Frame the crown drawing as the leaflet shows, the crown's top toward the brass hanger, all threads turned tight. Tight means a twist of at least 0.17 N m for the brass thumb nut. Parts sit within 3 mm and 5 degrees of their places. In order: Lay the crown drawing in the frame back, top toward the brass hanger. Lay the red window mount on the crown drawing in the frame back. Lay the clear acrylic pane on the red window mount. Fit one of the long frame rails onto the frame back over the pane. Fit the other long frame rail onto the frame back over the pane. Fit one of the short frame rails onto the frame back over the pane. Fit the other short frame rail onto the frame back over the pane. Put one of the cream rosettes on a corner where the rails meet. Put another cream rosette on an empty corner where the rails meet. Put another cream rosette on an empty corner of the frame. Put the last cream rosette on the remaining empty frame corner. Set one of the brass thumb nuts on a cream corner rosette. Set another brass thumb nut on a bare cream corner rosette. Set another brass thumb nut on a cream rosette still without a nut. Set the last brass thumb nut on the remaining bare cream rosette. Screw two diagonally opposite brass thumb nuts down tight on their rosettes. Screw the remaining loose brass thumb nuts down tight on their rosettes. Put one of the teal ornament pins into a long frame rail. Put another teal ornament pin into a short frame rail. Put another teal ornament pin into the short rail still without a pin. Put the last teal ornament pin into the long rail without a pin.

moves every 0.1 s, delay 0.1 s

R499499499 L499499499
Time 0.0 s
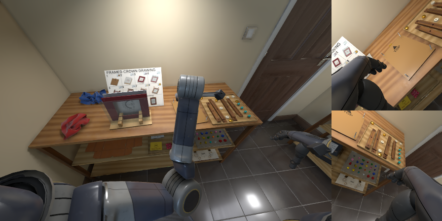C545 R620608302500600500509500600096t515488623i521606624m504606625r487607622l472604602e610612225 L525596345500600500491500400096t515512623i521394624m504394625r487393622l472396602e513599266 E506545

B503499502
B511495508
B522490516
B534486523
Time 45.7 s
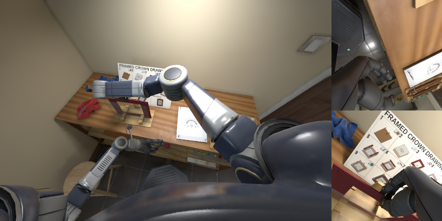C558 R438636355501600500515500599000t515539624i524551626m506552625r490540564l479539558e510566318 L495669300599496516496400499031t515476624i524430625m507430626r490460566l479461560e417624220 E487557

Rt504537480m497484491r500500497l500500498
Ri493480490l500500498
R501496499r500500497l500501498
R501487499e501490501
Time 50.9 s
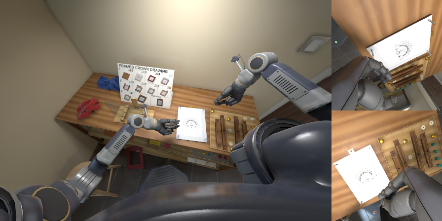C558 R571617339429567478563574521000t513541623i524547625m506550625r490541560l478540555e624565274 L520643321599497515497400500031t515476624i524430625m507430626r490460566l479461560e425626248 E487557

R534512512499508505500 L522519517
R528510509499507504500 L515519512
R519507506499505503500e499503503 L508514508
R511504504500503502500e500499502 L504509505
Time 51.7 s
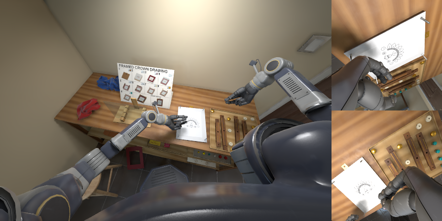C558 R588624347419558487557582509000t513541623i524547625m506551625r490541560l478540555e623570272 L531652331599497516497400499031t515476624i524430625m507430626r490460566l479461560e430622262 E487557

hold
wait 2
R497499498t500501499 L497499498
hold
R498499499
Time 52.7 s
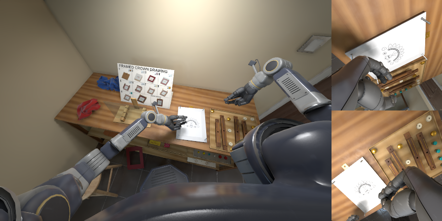C558 R588624347419558487557582509000t514541623i524548625m506550625r490541560l478540555e623570272 L531652331599497516497400499031t515476624i524430625m507430626r490460566l479461560e430622262 E487557

Rt499501500i500499500 B482508497
B469514495
B458519493
Rt499501500 B450523492
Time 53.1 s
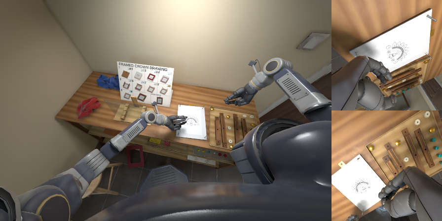C558 R587624345419558487557582508000t514541623i524549625m506551625r490541560l478540555e623570268 L530653329599497516497400500031t515476624i524430625m507430626r490460566l479461560e429622258 E487557

B446525491
B447525491
R499501503 B452523492
Rt499501500 B460519494
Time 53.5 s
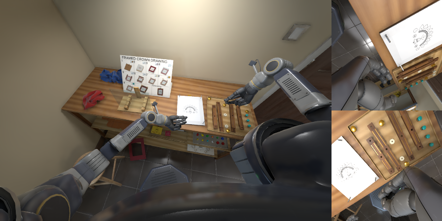C558 R588623347419558488557582509000t513541623i524549625m506551625r490541560l478540555e623570273 L531652331599497516497400499031t515476624i524430625m507430626r490460566l479461560e430623263 E487557

B470514495
B482508497
hold
hold
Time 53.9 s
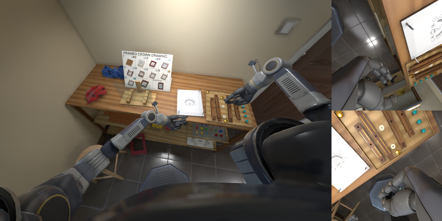C558 R588623348419558488557582509000t513542623i524549625m506551625r490541560l478540555e623571274 L531652332599497516497400499031t515476624i524430625m507430626r490460566l479461560e430622264 E487557

hold
hold
hold
hold
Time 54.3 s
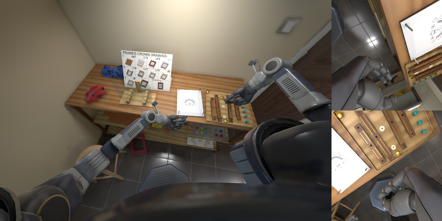C558 R588624347419558487557582508000t513542623i524549625m506551625r490541560l478540555e623570271 L531653331599497516497400500031t515476624i524430625m507430626r490460566l479461560e430622261 E487557

L499498497
hold
hold
hold
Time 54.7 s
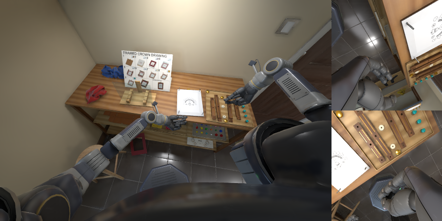C558 R588624347419558487557582509000t513542623i524549625m506551625r490541560l478540555e623570273 L531652331599497516497400499031t515476624i524430625m507430626r490460566l479461560e430622262 E487557

R494500497501497498500r500500501 L491501499500499503500t500506500i500494500m500494499
R488501495501494496500t499496500i500505501m500504500r500500502l501500501 L481502499501498507500t500513500i500487500m500487499
R481504494502490494500t499489501i500507500m500511501r500499505l501498503 L471503500502497511500
R475506494503487493500t499487501i501514501m500513501r500499505l500499504 L463505502502496515500
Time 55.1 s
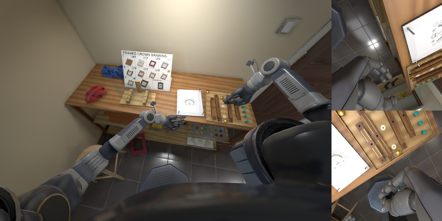C558 R585624346422560484559580512000t513541623i524550626m506552625r490541561l478540555e623570272 L527653331599502517502400499041t515481624i524425626m507425625r490460566l479461560e428622260 E487557

R472507494503485492500t500490501i500512500m500510500r500499503l500499504 L459507503502496517500e484496496
R472507493503485492500t501495500i500509500r500500502l500500502 L457507503502496517500e483495497
R472507493503484492500 L457507503502496517500e485495497
R471507492504484492500 L457507502501495518500e487495497
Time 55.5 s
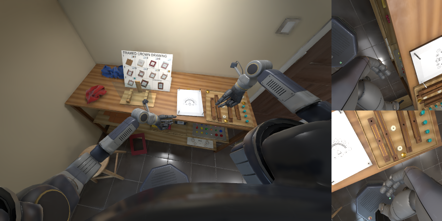C558 R576628344432568473563573526019t513529624i524562626m506564625r490540565l478539559e622570277 L512656332595521522522403497057t514489624i524418625m507417625r490460566l479461560e422621257 E487557

R471507491505485492500t501500500 L457507502501495518500e488495498
R471508491506485493500 L458507502502496518500e488495499
R471508492506484493500 L458507503502496518500e489494500
R470508492506484493500t501500501 L458507503502495518500e490494500
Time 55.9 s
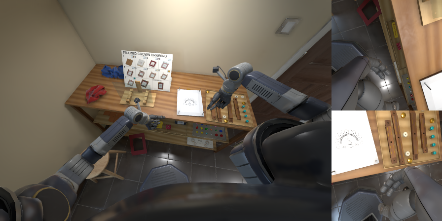C558 R563632340450578463562562548021t514528624i524564626m506565625r490540566l479539560e620569283 L491661334583548530550414498057t515489624i524417625m507417625r490460566l479461560e416620255 E487557

R471507492506485493500 L458508503501495517500e490494500
R471507491507485494500 L458508503501495517500e490494501
R471507491507484494500 L458508502501496518500e491494502
R471508491507484494500 L459508502502496518500e492494502
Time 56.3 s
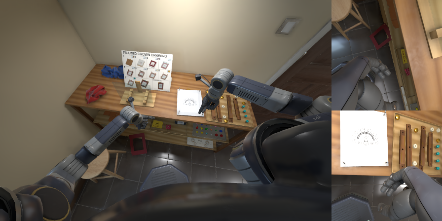C558 R552636336468586461554550568021t515528625i524565626m506565625r490540566l479539560e617569291 L472666336565567536571430501057t515489624i524417625m507417625r490460566l479461560e412617255 E487557

R471508491508485496500 L458508503502495518500e493494503
R471508490508485497500 L458508503501495518500e494494503
R472508490508484497500 L459508503501495518500e495495504
R472508490509484497500 L460509503501495517500e495495505
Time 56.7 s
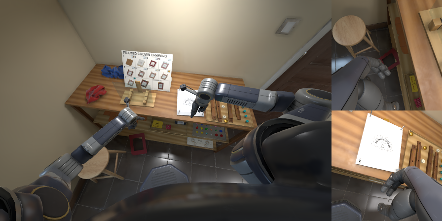C558 R540640333483592466539538584021t515528625i524565626m506565625r490540566l479539560e611570299 L453670337542581541587452506057t515489624i524417625m507417625r490460566l479461560e409615255 E487557

R472508490509485497500 L462509502501496516500e496495505
R472508490509485497500 L465507502501496515500e497496504
R472509490509484498500 L471506502501497513500e499497505
R472509490509484498500 L478505501501497510500e500498504
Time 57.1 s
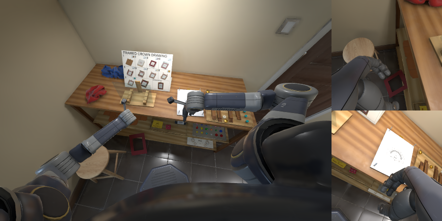C558 R528644329494597476519525595021t515528625i524565626m506565625r490540566l479539560e603572308 L435674338519588544596474511057t515489624i524417625m507417625r490460566l479461560e407613257 E487557

R473508490509485499500 L485503500501498507500e500498503
R474508490509485500500 L491502500500499504500
R476508490508486501500e480506512 L496500500500500502500
R478507491507487501500 L499499499
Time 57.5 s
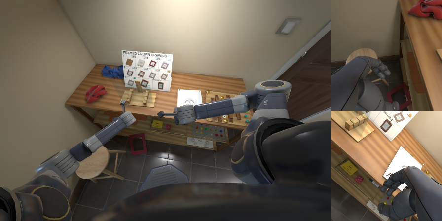C558 R517648325500599488496511599021t515528625i524565626m506565625r490540566l479539560e594576315 L428676339507589545598485514057t515489624i524417625m507417625r490460566l479461560e407612258 E487557

R481506493506489501500
R485505494505491501500
R490503496504494500500
R495501498503497500500
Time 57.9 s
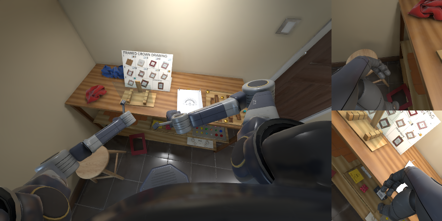C558 R508651323500600498479502598021t515528625i524565626m506565625r490540566l479539560e587579318 L427676339507589545598486513057t515489624i524417625m507417625r490460566l479461560e407612258 E487557

R498501498
R500500498500499500500
hold
hold
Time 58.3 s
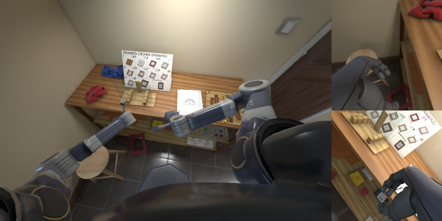C558 R507652322500600500476500597021t515528625i524565626m506565625r490540566l479539560e586580319 L427676339507589545598485513057t515489624i524417625m507417625r490460566l479461560e407612258 E487557

hold
hold
R501500499
L501500500
R501500499
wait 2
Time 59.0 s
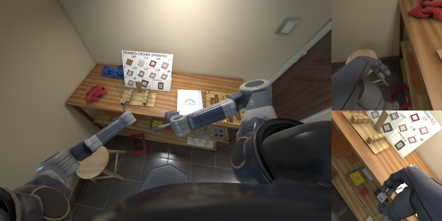C558 R507652322500600500475500597021t515528625i524565626m506565625r490540566l479539560e586579319 L427676339507589545598485513057t515489624i524417625m507417625r490460566l479461560e407612258 E487557

hold
R500500499
R500503499e499502501 L500502499e501503501
R500507499e499507501 L500507499e501508501
R500511499e500511500 L500511499e500512501
R500514499e500515500 L500514499e500515501
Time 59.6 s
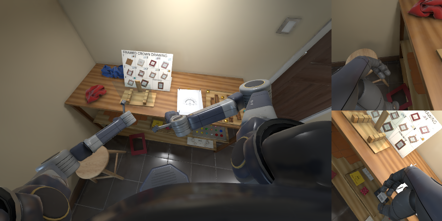C558 R507652322500600500475500597021t515528625i524565626m506565625r490540566l479539560e586579319 L427676339507589545598485513057t515489624i524417625m507417625r490460566l479461560e407612258 E487557

R500517499e500518500 L500517499e500518501
R500520499e500520500 L500520499e501520501
R500523499e500522499 L500523499e502521501
R500524499e500522499 L501524499e502521501
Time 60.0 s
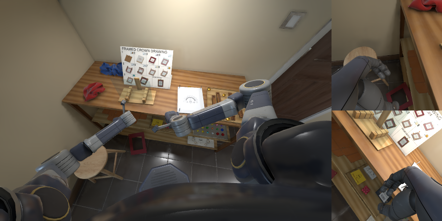C558 R507652322500600500475500597021t515528625i524565626m506565625r490540566l479539560e586579319 L427676339507589545598485513057t515489624i524417625m507417625r490460566l479461560e407612258 E487557

R501523499e500521500 L501523499e502521501
R501520499e500520500 L500520499e501520501
R500519499e500520500 L500519499e500520501
R500520499e500520500 L500519499e500520501
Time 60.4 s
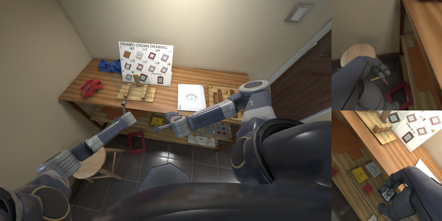C558 R507654322500600500475500597021t515528625i524565626m506565625r490540566l479539560e586580318 L427678339507589545598485513057t515489624i524417625m507417625r490460566l479461560e408613258 E487557

R500519499e500519501 L500518499e500520501
R500519499e500520500 L500519499e500520501
R500519499e500520500 L500519499e500520501
R500520499e500520500 L500520499e501520501
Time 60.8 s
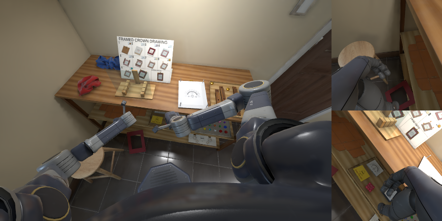C558 R507653322500600500475500597021t515528625i524565626m506565625r490540566l479539560e586580318 L427677339507589545598485513057t515489624i524417625m507417625r490460566l479461560e407612258 E487557

R500520499e500519500 L500519499e501520501
R500519499e500519500 L500519499e501520501
R500518499e500519500 L500518499e500520501
R501518499e500519500 L500518499e500520501
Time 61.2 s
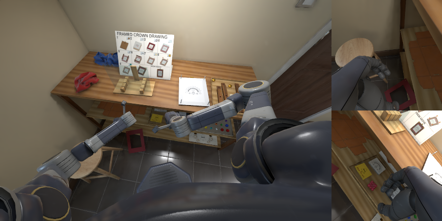C558 R507654322500600500475500597021t515528625i524565626m506565625r490540566l479539560e586581318 L427678339507589545598485513057t515489624i524417625m507417625r490460566l479461560e408614258 E487557

R501521499e500520500 L500520499e501520501
R500519499e500519500 L500519499e500519502
R500519499e500520500 L501520499e501520502
R500519499e500520500 L500519499e501520501
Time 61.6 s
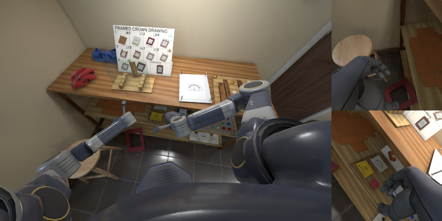C558 R507653322500600500475500597021t515528625i524565626m506565625r490540566l479539560e586580319 L427678339507589545598485513057t515489624i524417625m507417625r490460566l479461560e407612258 E487557

R500519499e500520500 L500518499e501520501
R500520500e500520500 L500519499e501520501
R500520499e500520500 L500520499e501520501
R500518499e500519500 L500518500e500519502
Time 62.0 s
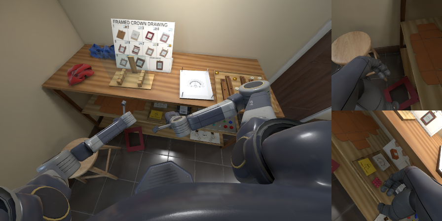C558 R507653322500600500475500597021t515528625i524565626m506565625r490540566l479539560e586580318 L427678339507589545598486513057t515489624i524417625m507417625r490460566l479461560e407613258 E487557

R500518499e500519501 L500518500e500519502
R500519500e500519501 L500519499e500520501
R500521499e500520500 L500521499e501521501
R500520499e500520500 L500520499e501521501
